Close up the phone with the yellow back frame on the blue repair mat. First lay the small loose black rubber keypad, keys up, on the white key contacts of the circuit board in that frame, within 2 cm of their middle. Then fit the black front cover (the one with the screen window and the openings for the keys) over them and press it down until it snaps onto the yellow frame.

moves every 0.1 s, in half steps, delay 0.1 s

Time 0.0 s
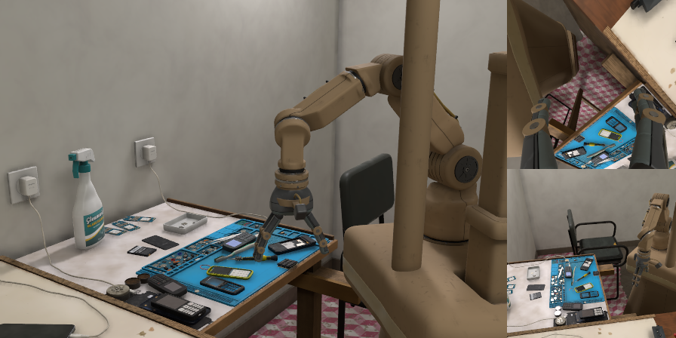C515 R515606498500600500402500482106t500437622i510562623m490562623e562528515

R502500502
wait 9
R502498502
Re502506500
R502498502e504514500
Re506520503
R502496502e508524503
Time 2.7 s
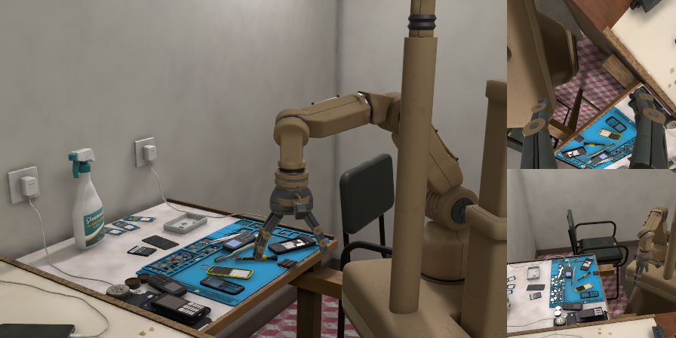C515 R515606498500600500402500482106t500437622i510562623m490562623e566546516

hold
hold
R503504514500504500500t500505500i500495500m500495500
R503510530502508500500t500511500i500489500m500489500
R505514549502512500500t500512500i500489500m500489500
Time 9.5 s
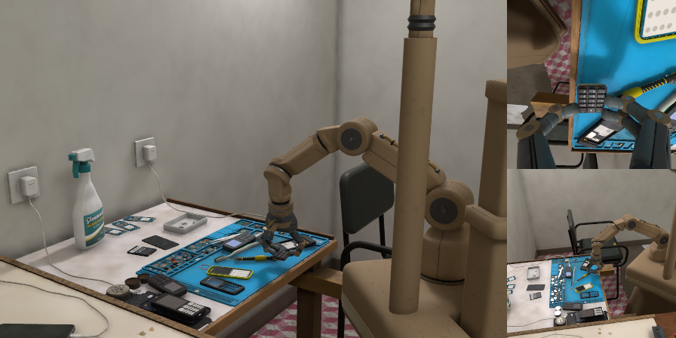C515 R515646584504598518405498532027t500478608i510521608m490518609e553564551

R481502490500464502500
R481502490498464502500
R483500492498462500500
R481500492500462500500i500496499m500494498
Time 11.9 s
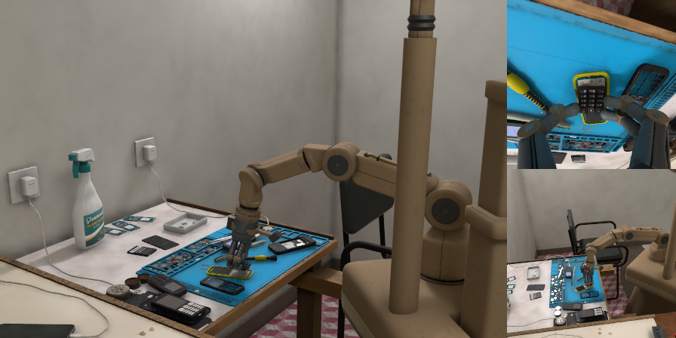C515 R488647572482598503471498404026t500479608i510520609m490517609e546578549

hold
hold
hold
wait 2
R502500500498496498500
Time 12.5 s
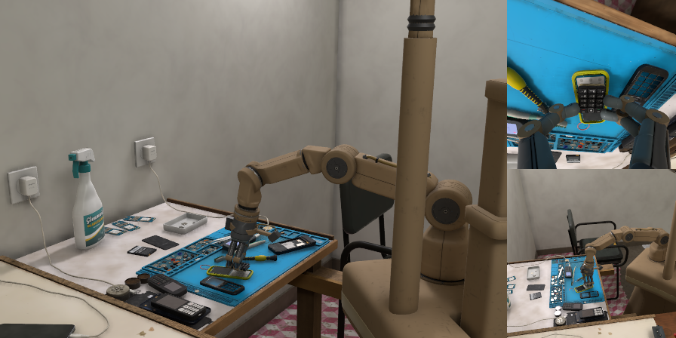C515 R487647572481598503473498404026t500479608i510520609m490517609e546578549

R502502500496494498500
R502506500496492498500
R502506500496492498500
R502508500496492498500
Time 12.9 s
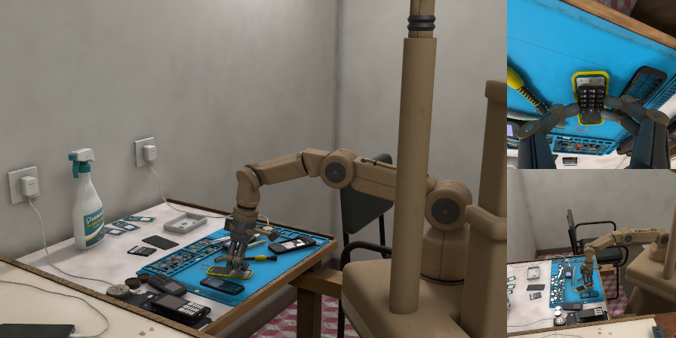C515 R487648572483599500478496403026t500479608i510520609m490517609e545583550

R502512500496492498500
R504512500
R504508500
R504504500
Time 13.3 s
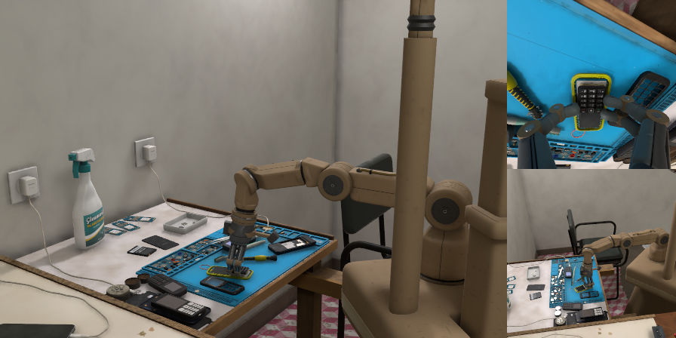C515 R487650572485599497482494402026t500479608i510520609m490517609e544588551

R502504500t500504499i500497499m500496499
R502502500t500502500i500499500m500499500
Rt500499500i500501500m500501500
Rt500498500i500502500m500502500
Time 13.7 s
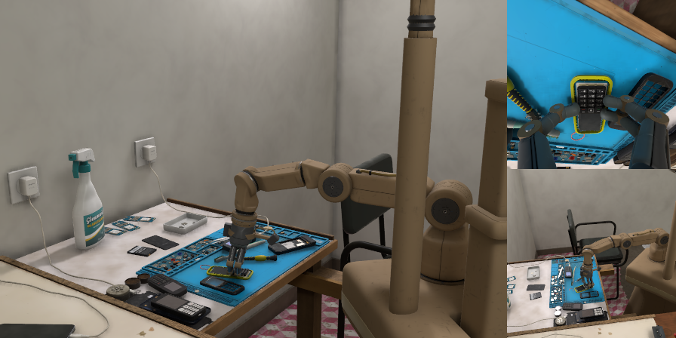C515 R487651572485599497482495402025t500479608i510520609m490517609e544589551

Rt500497500i500503500m500502500
Rt500496500i500503500m500503500
Rt500494500i500506500m500508500
Rt500489501i500509502m500511500
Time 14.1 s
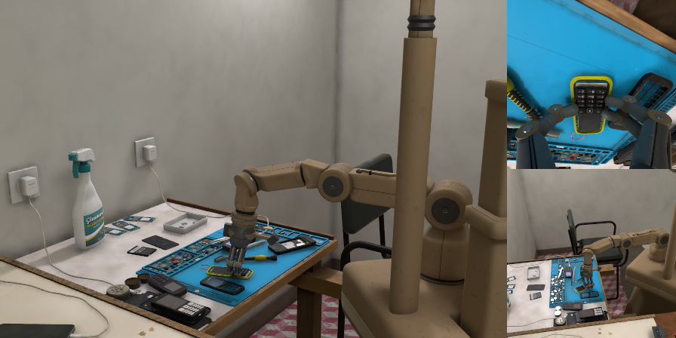C515 R487651572485599497482495402031t500476608i510523609m490520609e544589551

Rt500492501i500507500
Rt500496501i500504500m500506500
hold
Rt500501500
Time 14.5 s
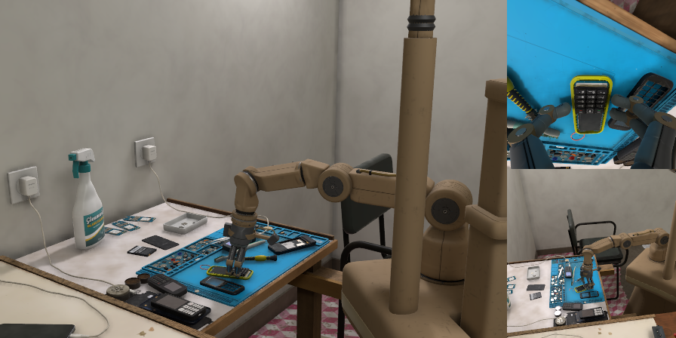C515 R487651572485599497482494402048t500468609i510530609m490530609e544589551

Rt500501499
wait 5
R506498499
hold
R504500500
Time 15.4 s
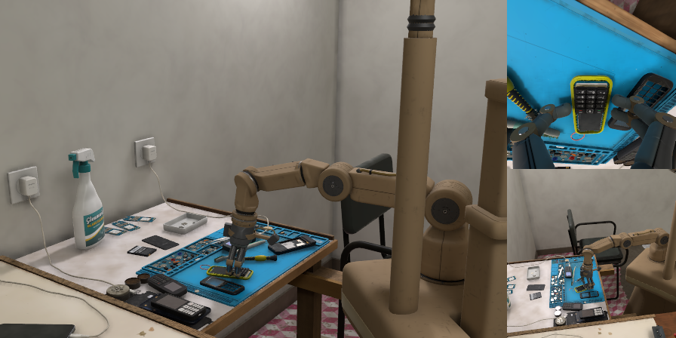C515 R487651572485599497482495402047t500469608i510530609m490530609e544587551

hold
R502498500
R502486500
R502476498502502502500
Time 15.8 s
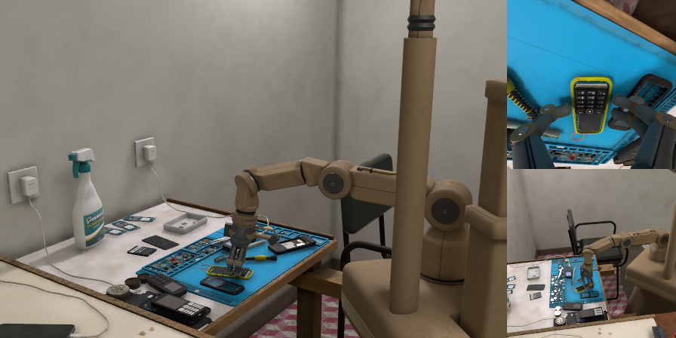C515 R487650572485599497482494402047t500469608i510530609m490530609e544587551

R503474486502508502500
R501478472500518500500
R498488460500526498500
R497498453500530496500
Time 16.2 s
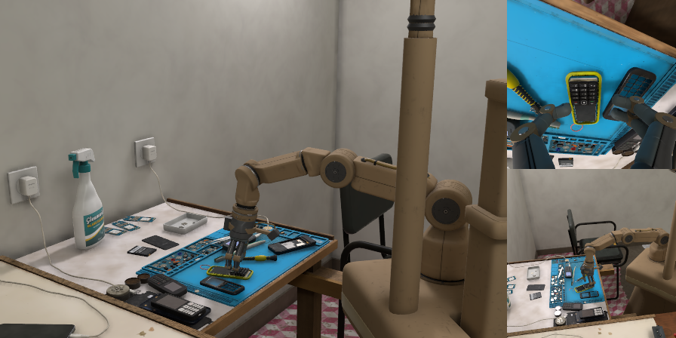C515 R487646567484599500472495404047t500469608i510530609m490530609e545578547

R497504451501530494500
R499504454501528494500
R500504462500524496500
R499504470500520498500
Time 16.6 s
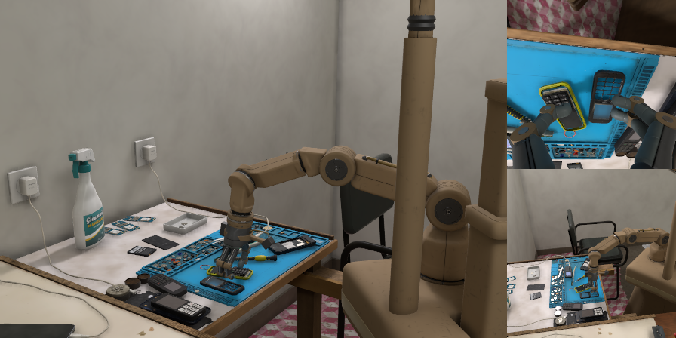C515 R486646557488599504452498413047t500469608i510530609m490530609e543577541

R500502480500514498500
R501500488500510500500
R501500494
hold
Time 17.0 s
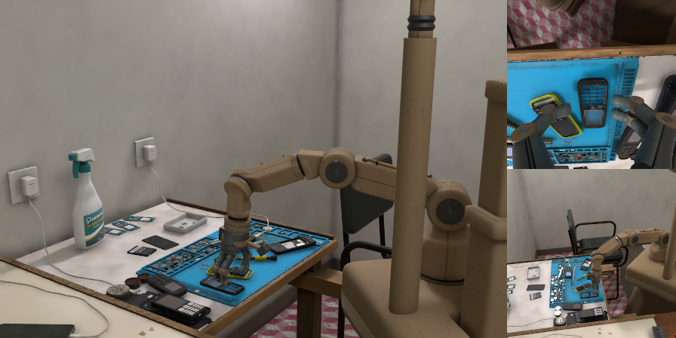C515 R485647553490599506443499418047t500469608i510530609m490530609e542577539

hold
hold
hold
R504506500
R504514500
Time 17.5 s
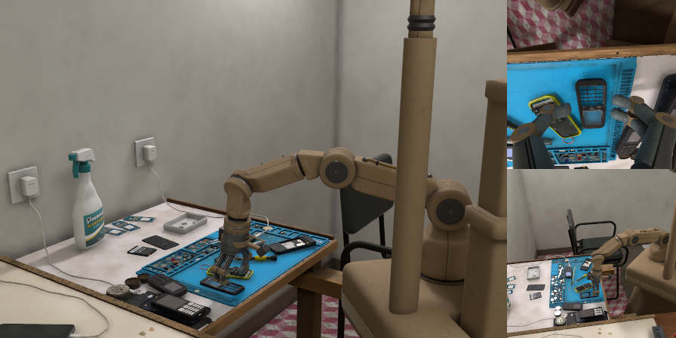C515 R485647553490599505443498418047t500469608i510530609m490530609e542578539

R504520498
R504522498
R504518500
R502510502
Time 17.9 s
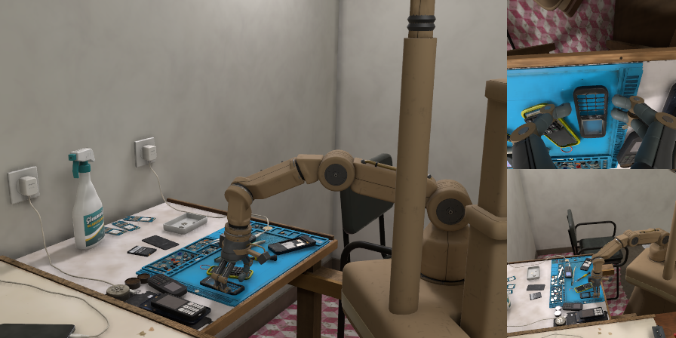C515 R486652552490599505443498418047t500469608i510530609m490530609e542579539

R502504502
hold
hold
Rt500507500i500495500m500495500
R504500500
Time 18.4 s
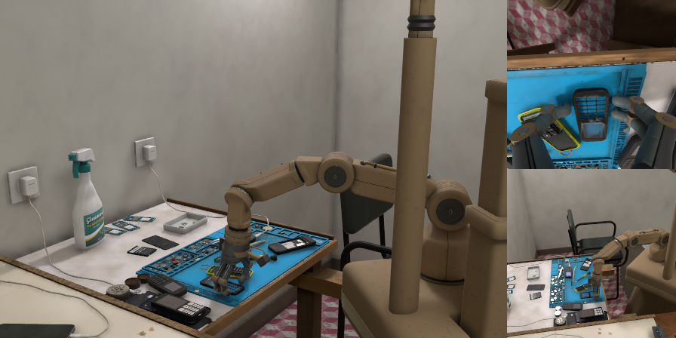C515 R486652552490599505443498418046t500470608i510530609m490530609e542580539

Ri500495500m500495500
Rt500499500i500499500m500495500
Rt500500499i500498499m500498499
Rt500503499i500496499m500496499
Rt500507498i500494498m500495498
Ri500495499
R502498502t500508498i500495499m500494498
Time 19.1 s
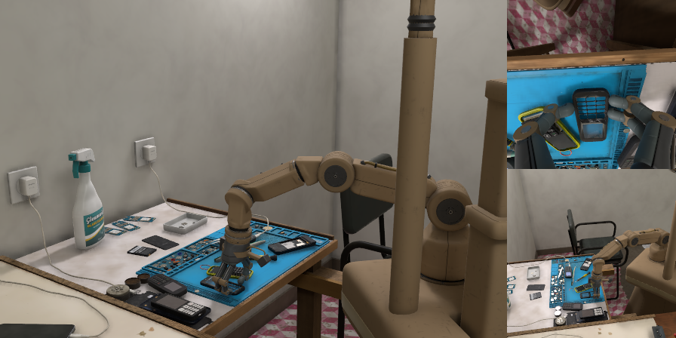C515 R486652552490599505443498418040t500472608i510526609m490526609e542579539

R502494502
R502484502t500508497
R504472502
R507470513500494500500
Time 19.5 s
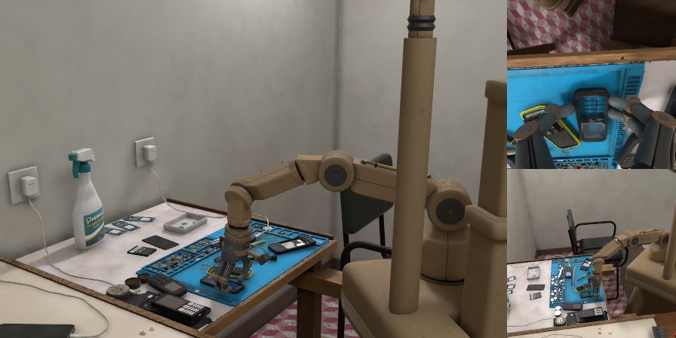C515 R486650552490599505443498418039t500473609i510527609m490526610e542578539

R511474531500484500500
R515486548500476500500
R518496556500472500500
R518502556500472500500
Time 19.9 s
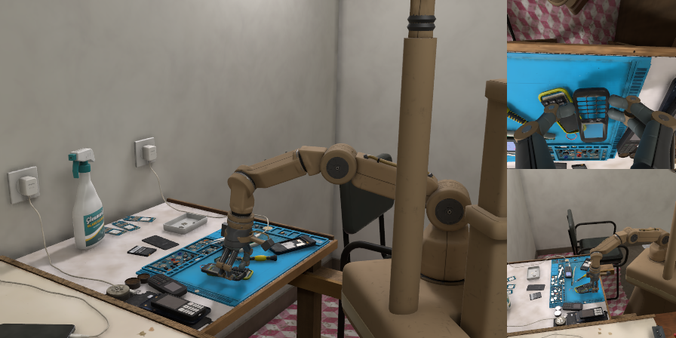C515 R488646560489599504455498411039t500473609i510527609m490526610e544576544

R517502550500474500500
R514502540500480500500
R509502527500488500500
R507502515500492500500
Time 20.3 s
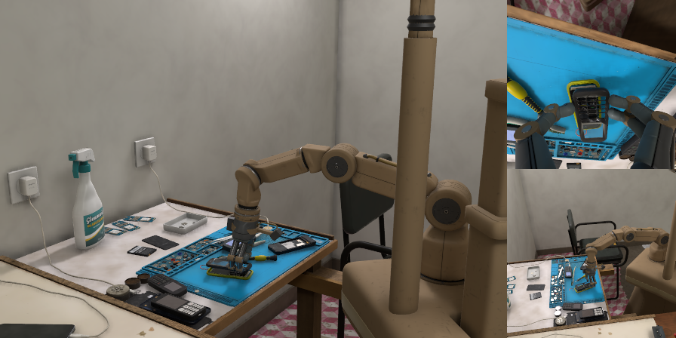C515 R491646570489599501471498404039t500473609i510527609m490526610e545578549

hold
hold
hold
hold
hold
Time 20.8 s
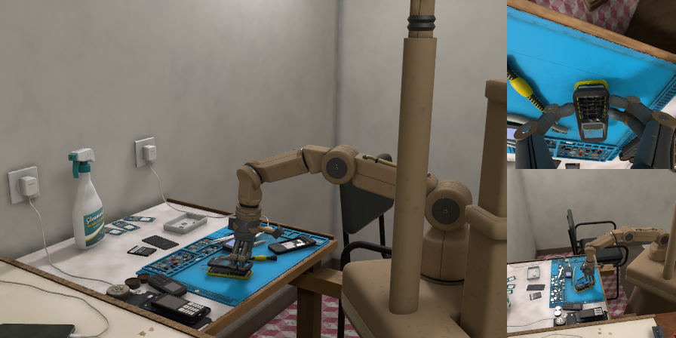C515 R491646571489599501473498404039t500473609i510527609m490526610e546579549

R500506502500502498500
R498514502500502496500
R500514502
R502510500
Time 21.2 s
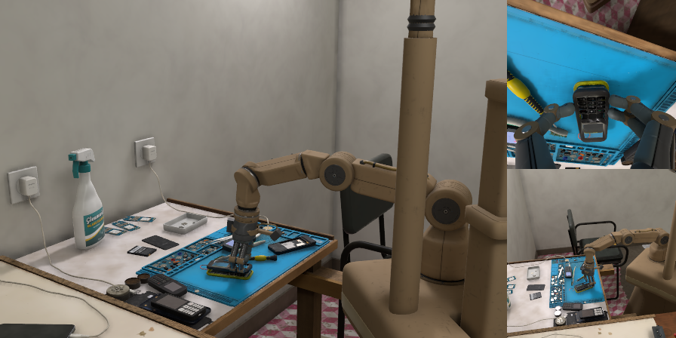C515 R490649571491600502472499404039t500473609i510527609m490526610e544583549

R504506500
R502504500
R502504502
hold
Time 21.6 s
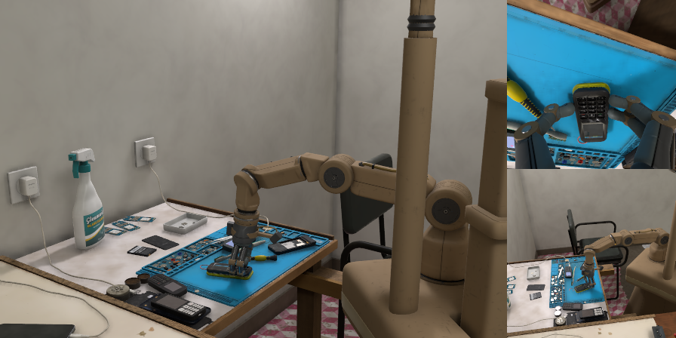C515 R490650571490600502472499404039t500473608i510527609m490525609e544584549

hold
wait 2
R502496500
R502494500
R504494500
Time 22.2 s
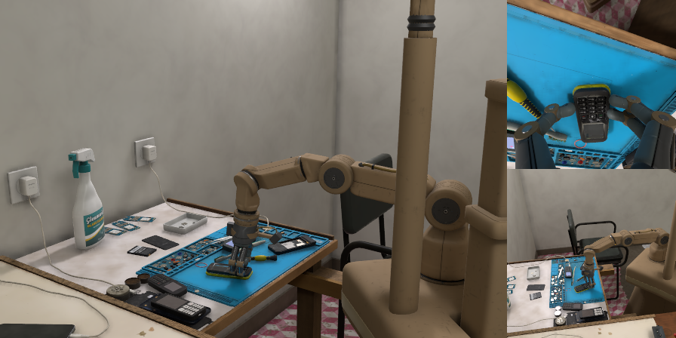C515 R490650571490600502472499404039t500473608i510527609m490525609e544584549

R506496501
R506498501
R506500501
R504502500
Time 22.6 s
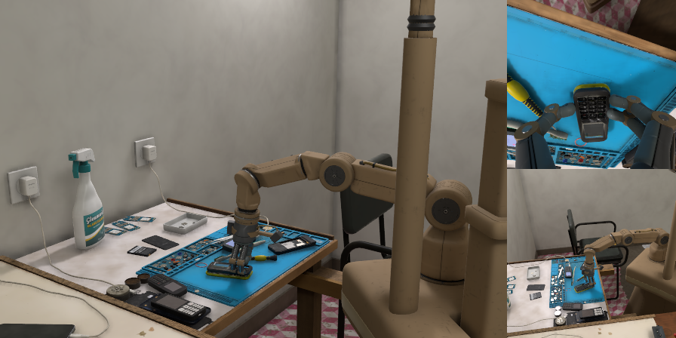C515 R491649571490600502472499404038t500473608i510527609m490525609e545582549

R502502500
R502504500
hold
hold
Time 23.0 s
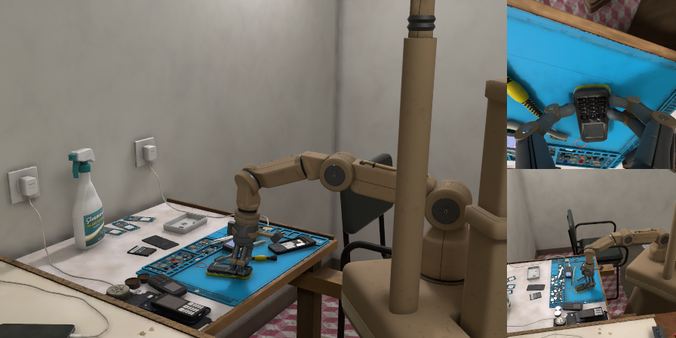C515 R491650571490600502472499404038t500473608i510527609m490525609e545583549

hold
R502502500
hold
hold
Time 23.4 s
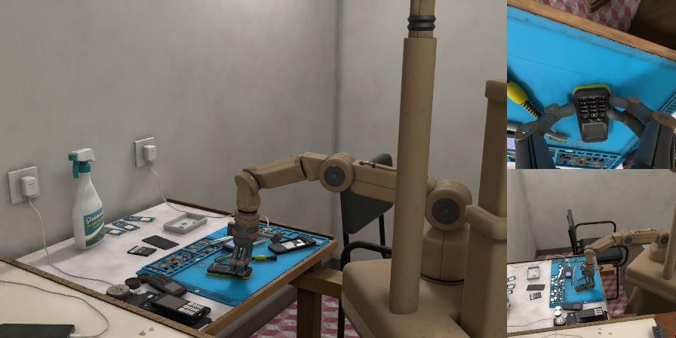C515 R491650571490600502472499404038t500473608i510527609m490525609e544583550

R504498500
R504496500
R502494500
R502494500
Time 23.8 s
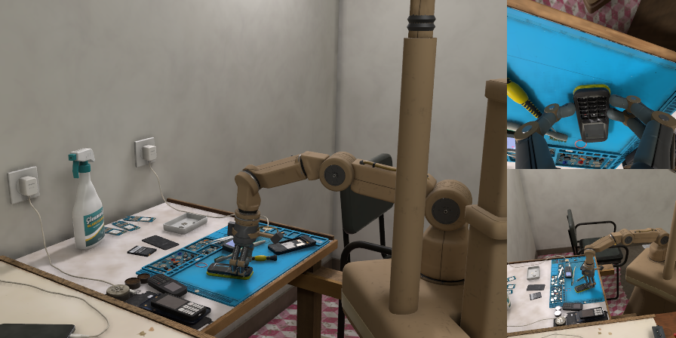C515 R491649571490600502472499404038t500473608i510527609m490525609e545582549

R506496499
R508498497
R506500499
R504502500
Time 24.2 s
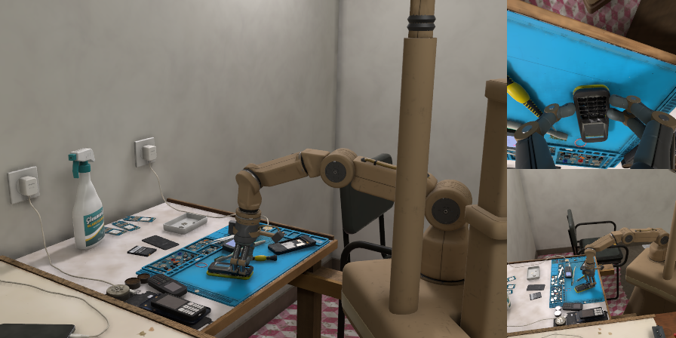C515 R492649571490600501472499404038t500473608i510527609m490525609e545580549

R502502502
R502504500
hold
R502502500
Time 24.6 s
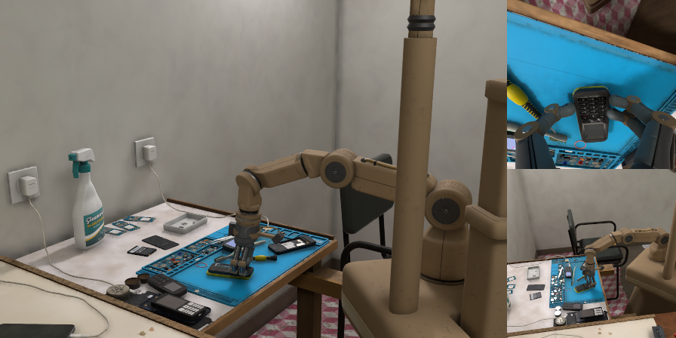C515 R492650571490600502472499404038t500473608i510527609m490525609e545581549

hold
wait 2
Rt500504498i500497499m500497499
Rt500499500i500499500m500499500
Ri500501500m500501500
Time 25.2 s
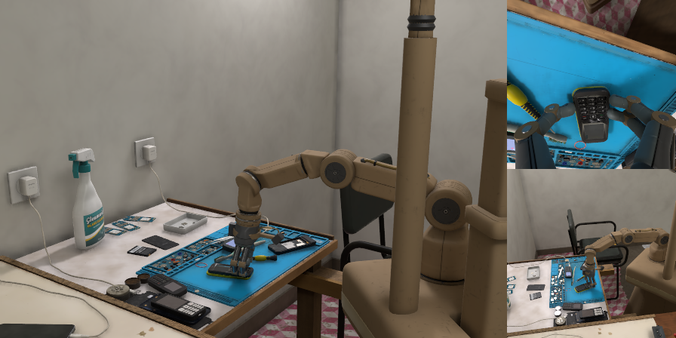C515 R491650571490600502472499404039t500473608i510527609m490525609e545581549

Rt500498500i500502500m500502500
Rt500497500i500503500m500503500
Rt500496500i500504501m500504500
Ri500503500
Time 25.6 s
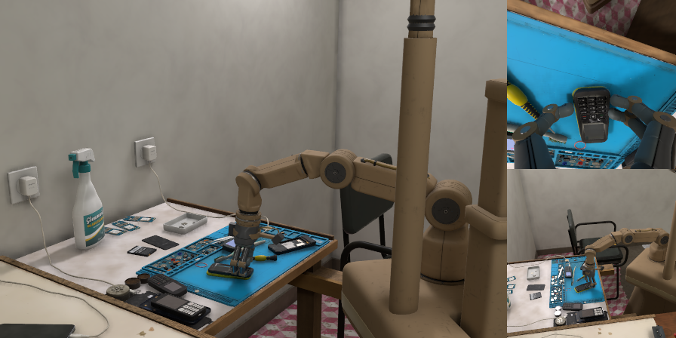C515 R491650571490600502472499404044t500470608i510529609m490528609e545581549

Rm500503500
hold
hold
R502496500
R502488500
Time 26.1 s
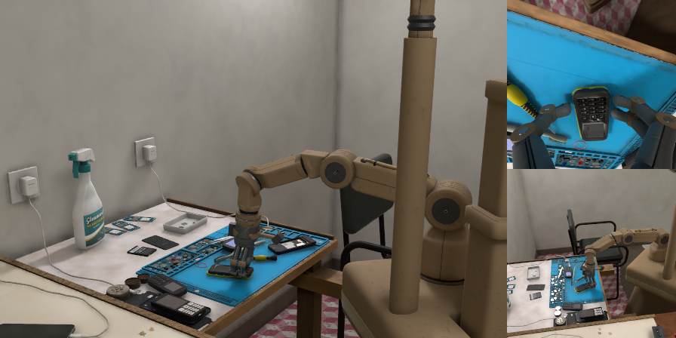C515 R491650571490600502472499404048t500469608i510531609m490530609e545581549

R498484504500500502500t500508500i500494500m500494500
R487486505499500508500t500513500i500488500m500489500
R477490508499498514500t500513500m500488500
R469494511498498520500t500501500i500500499m500500499
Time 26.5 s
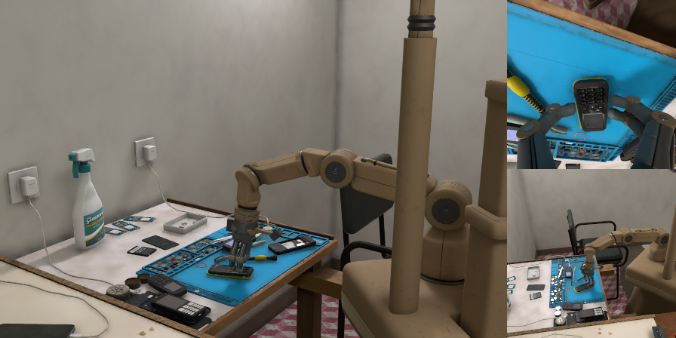C515 R488647572485599501473497404029t500479608i510523610m490522609e545581550

R471498509498498520500t500499499i500500499m500500499
R479500506499498514500t500498500i500495500m500496500
R487500505499500508500t500501500i500495500m500495500
Rt500503500i500495500
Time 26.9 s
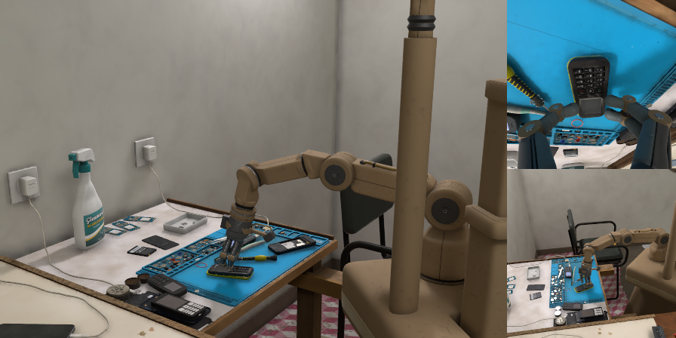C515 R483647573475597500474493404027t500478608i510520609m490519609e545583551

Rt500501500i500499500m500499500
Rt500503499i500498499m500498499
Rt500503500i500498500m500498500
Rt500501500
Rt500501501
Rt500501499i500499500m500499500
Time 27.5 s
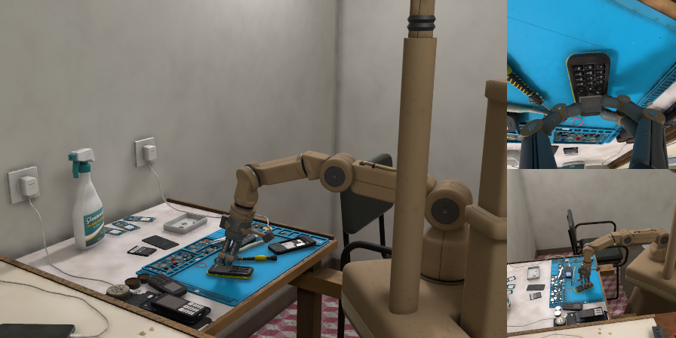C515 R482647573474597500474493404020t500482608i510516609m490516609e545583551

Rt500504498i500497499m500497499
R506500501t500494500i500507500m500507500
R510500499500500496500t500488501i500513500m500513500
R515498495501500494500t500486501i500514501m500515501
R517500496501500494500t500490500i500510500
R517500496501500492500
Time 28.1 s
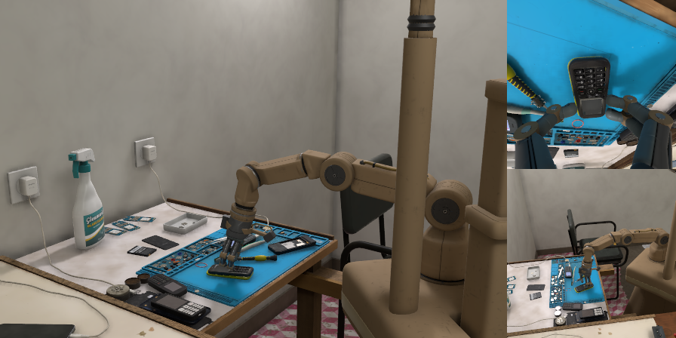C515 R484647573477597500474494404041t500472608i510527609m490527609e545581550

R517498496501500492500m500502500
R516498498501500494500
R516500498501500494500
R517500496501500492500
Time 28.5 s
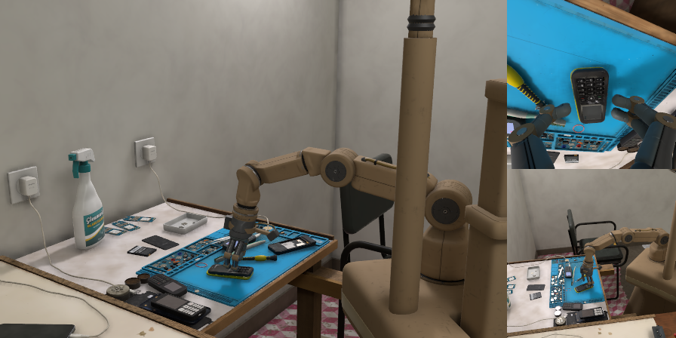C515 R487647572482598501474496404048t500468608i510531609m490531609e545580550

R517500496501500492500
R514500497501500494500
R514500497501500494500
R512500497
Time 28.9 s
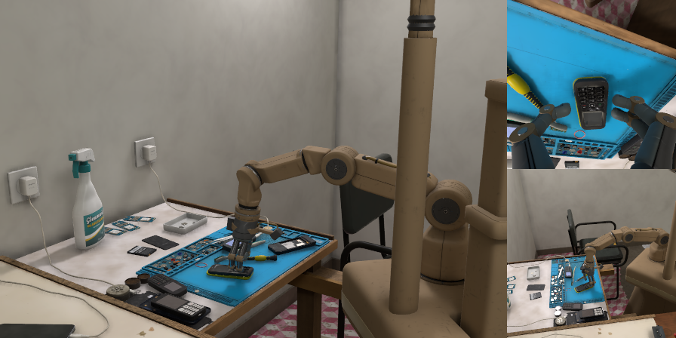C515 R490647571487599502474498404048t500468608i510531609m490531609e545579549

hold
hold
R502498500
hold
hold
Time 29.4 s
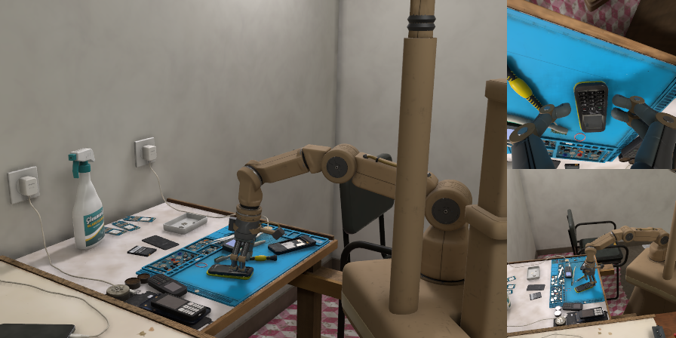C515 R491647571489599502474499404048t500468608i510531609m490531609e546578549

hold
R502508500
R502516500
R502514500
R502512502
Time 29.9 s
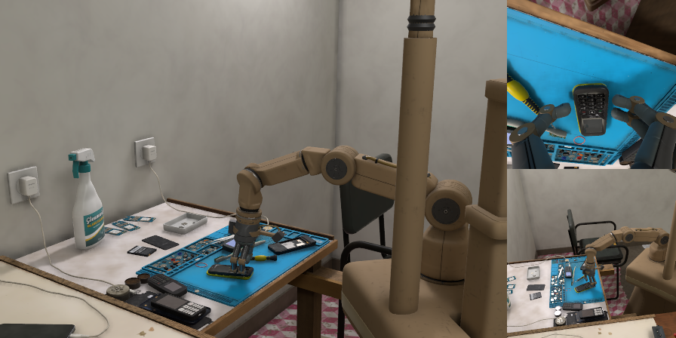C515 R491649571489599502474499404048t500468608i510531609m490531609e545579549

hold
hold
Rt500502500i500497500m500497500
Rt500505500i500495500m500495500
Rt500507500m500495500
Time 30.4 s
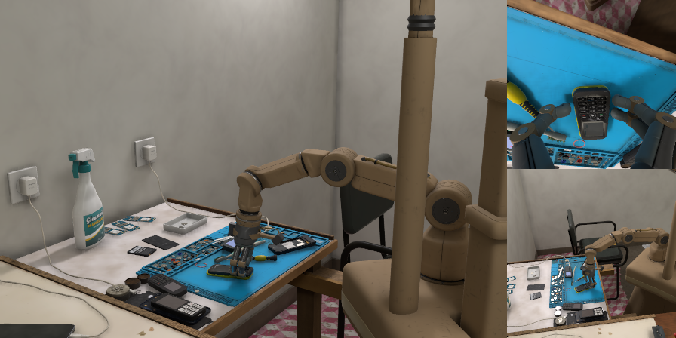C515 R491650571489599502474499404045t500470608i510529609m490529609e545580549

Ri500495500m500495500
Rt500502500i500495500m500495500
Rt500499500i500498500m500499500
Rt500502499i500496499m500498499
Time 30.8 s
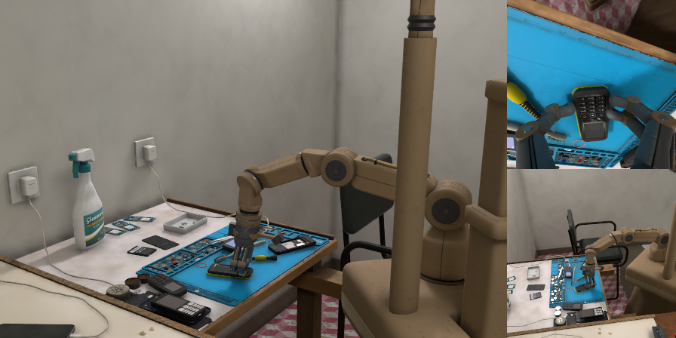C515 R491650571489599502474499404038t500473608i510527610m490524609e545580549

Rt500506498i500495498m500497498
Ri500494498
R502498500t500508498i500492498m500496499
R502494500i500491497
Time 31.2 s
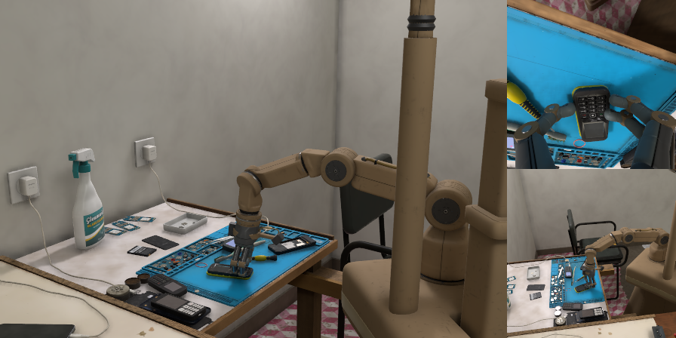C515 R491650571489599502474499404035t500474608i510528610m490520608e545580549

Rm500497500
R504496500502498504500i500490497
R502496500501496506500t500507497i500489496
R502498502500496504500
